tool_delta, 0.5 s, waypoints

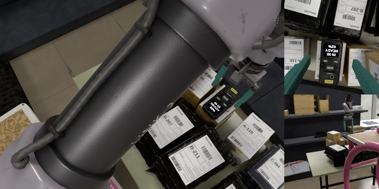R 267 629 319, -11 99 -9, -63 0 78, 80. Camera 901, 2 90 44, 100 -2 0

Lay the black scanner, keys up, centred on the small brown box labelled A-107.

R502500498500500500500
